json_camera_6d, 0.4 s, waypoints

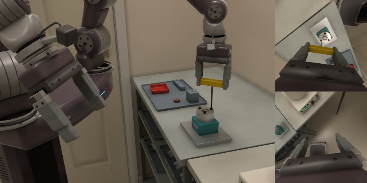R -95 47 488, 53 81 23, -33 45 -83, 94. L 238 -27 863, 6 92 38, -86 -15 49, 75. Base. Camera 503, -7 -92 -38
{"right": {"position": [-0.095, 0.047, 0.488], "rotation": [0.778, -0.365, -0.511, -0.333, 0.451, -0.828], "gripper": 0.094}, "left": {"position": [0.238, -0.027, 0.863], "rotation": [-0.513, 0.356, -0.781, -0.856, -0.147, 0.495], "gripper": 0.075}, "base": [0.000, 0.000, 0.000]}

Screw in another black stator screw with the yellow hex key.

{"right": {"position": [-0.095, 0.047, 0.488], "rotation": [0.778, -0.365, -0.511, -0.333, 0.451, -0.828], "gripper": 0.094}, "left": {"position": [0.237, -0.026, 0.866], "rotation": [-0.992, 0.095, -0.086, -0.116, -0.375, 0.920], "gripper": 0.065}, "base": [0.000, 0.000, 0.000]}
